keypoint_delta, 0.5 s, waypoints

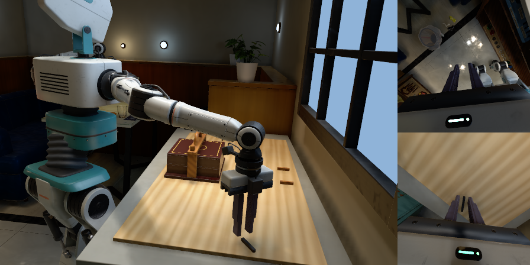R 134 470 730, 0 100 0, 90 0 43, 26. L -525 305 1717, 0 100 1, 82 0 -57, 28. Base. Camera 519, 1 27 96, 100 -4 0

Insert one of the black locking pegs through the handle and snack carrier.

R503518500500500500500500500 L500500500
